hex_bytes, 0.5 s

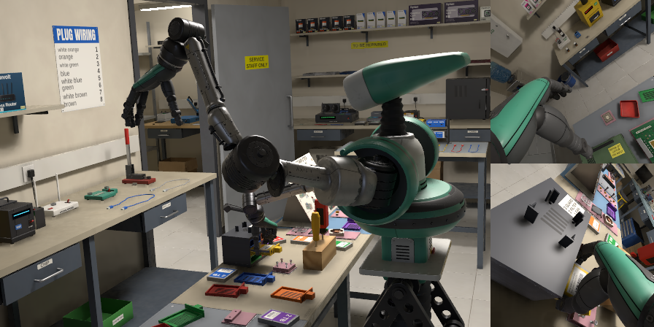R 25 695 2118, 2 100 -1, 46 0 89, 70, tips 15 3 125, 24 89 125, 7 89 125, -10 43 56, -22 42 51. L -212 138 1392, 0 100 0, 91 0 -41, 96, tips 15 12 123, 21 -106 124, 4 -106 125, -13 -107 122, -28 -104 102. Base. Camera 763, -1 18 98, 100 6 0

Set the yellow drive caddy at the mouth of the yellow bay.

7FC7F881180080080038F7D75AA86782094281880C940839800800800800800800800800800800800800000800800800800800800800800800800800800800800800800800800
